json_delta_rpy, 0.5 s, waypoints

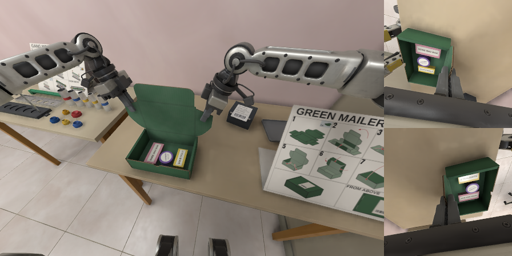R 466 -21 182, 5 34 -94, -99 15 0, 2. L 506 250 183, -5 -34 -94, 99 -14 0, 2. Base. Head 3 46. Camera 121 4 480, 70 4 -72, 5 -100 0

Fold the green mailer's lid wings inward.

{"right": {"position": {"x": 0.5, "y": -5.2, "z": 1.0}, "rotation": {"roll": 0.0, "pitch": 0.1, "yaw": -21.4}, "grip": 0.00}, "left": {"position": {"x": -12.4, "y": -8.4, "z": 0.0}, "rotation": {"roll": 0.0, "pitch": -0.1, "yaw": 23.6}, "grip": 0.00}}
